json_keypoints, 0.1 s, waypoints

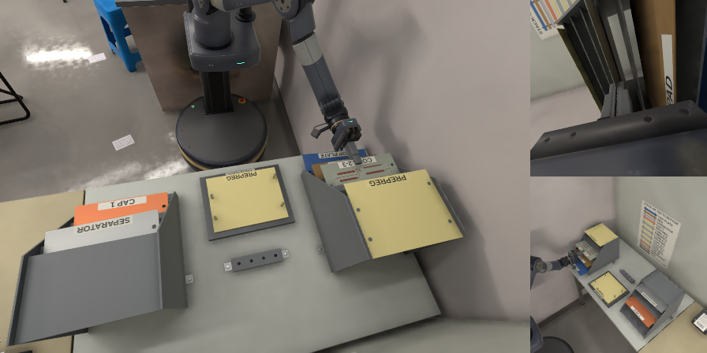R 737 336 151, 100 1 0, 0 0 -100, 1. Base. Camera 1041 -71 798, -42 17 -89, 22 97 8
{"arm": {"points": [616.7, 335.0, 151.5, 736.7, 336.4, 161.6, 736.7, 336.4, 141.1]}, "base": [0.0, 0.0, 0.000]}

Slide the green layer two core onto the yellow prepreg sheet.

{"arm": {"points": [601.2, 333.9, 155.0, 721.2, 335.5, 164.5, 721.2, 335.4, 144.5]}, "base": [0.7, 0.0, 0.000]}
